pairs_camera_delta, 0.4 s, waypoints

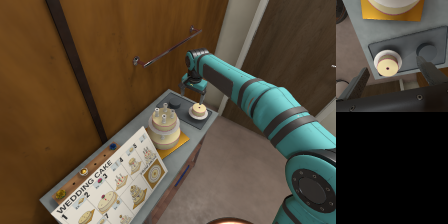R 120 -72 873, 0 63 78, -83 -44 35, 96. Camera 763, 6 -69 -72

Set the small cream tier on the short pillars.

position x=+62 y=+17 z=+79 rotation rx=-4.3 ry=-2.2 rz=+1.8
